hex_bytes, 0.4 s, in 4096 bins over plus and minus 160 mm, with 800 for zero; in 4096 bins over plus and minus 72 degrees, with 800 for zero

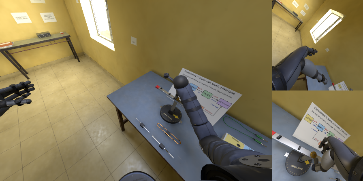R 296 526 459, -1 100 0, 80 0 60, 25, tips 16 19 107, 16 74 107, 6 44 74, -10 41 66, -22 39 59. L -394 263 251, 79 11 60, 61 -4 -79, 96, tips 15 12 123, 21 -106 124, 4 -106 125, -13 -107 122, -28 -104 102. Base. Head -12 45. Camera 754, 0 71 70, 100 0 0

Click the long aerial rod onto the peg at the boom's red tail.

70EA3479F7EB83A7DEBCB800800800800800800800800800800800800800800800800800800800800800000800800800800800800800800800800800800800800800800800800800800
